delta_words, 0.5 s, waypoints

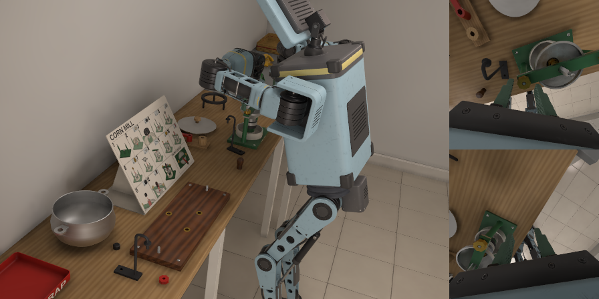R 343 834 2202, 0 100 0, 93 0 36, 42. L 188 837 1993, 1 100 0, 79 0 62, 42. Base. Camera 1020, 5 47 88, 99 -10 0

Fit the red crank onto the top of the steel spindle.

R left 77 up 18 near 50 ccw 39 L left 24 up 64 near 60 ccw 9 B500500500
